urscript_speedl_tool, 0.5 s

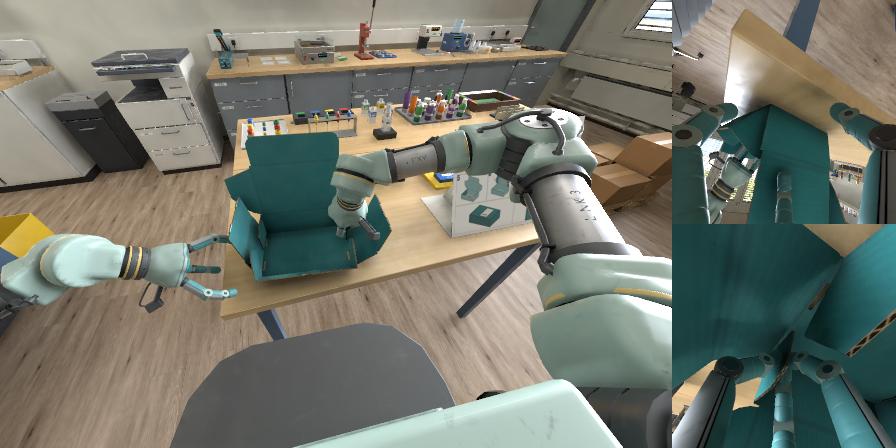R 25 460 434, -5 94 34, -99 0 -15, 0, tips 0 -10 145, 4 3 145, -6 3 145. L -257 451 292, 65 67 37, -76 58 29, 109, tips 0 62 147, 54 -31 147, -54 -31 147. Base. Head -11 46. Camera 512, 0 72 70, 100 0 0

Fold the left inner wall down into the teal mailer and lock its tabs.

speedl(in_tool([0.008, -0.001, 0.011, 0.00, 0.00, 0.00]), a=5) # right
rq_move(221) # right
set_thumb([0.000, 0.000, 0.000]) # right
set_index([0.000, 0.000, 0.000]) # right
set_middle([0.000, 0.000, 0.000]) # right
speedl(in_tool([-0.006, -0.050, 0.045, -0.06, -0.30, -0.10]), a=5) # left
rq_move(81) # left
set_thumb([0.000, -0.013, 0.000]) # left
set_index([-0.014, 0.009, 0.002]) # left
set_middle([0.014, 0.010, 0.002]) # left
set_base([0.000, 0.000, 0.000])
set_head([0.00, 0.00])
